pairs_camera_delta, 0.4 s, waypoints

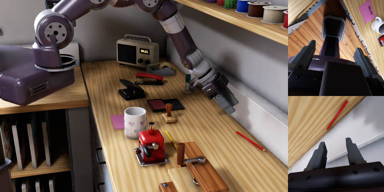R 312 36 1241, 65 75 12, 42 -49 76, 46. L -307 -274 1306, 0 92 38, 86 20 -48, 94. Camera 645, 0 -92 -38

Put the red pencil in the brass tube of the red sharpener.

R: position x=+62 y=+105 z=+67 rotation rx=-9.6 ry=-6.9 rz=-2.6 | L: position x=+0 y=+0 z=+0
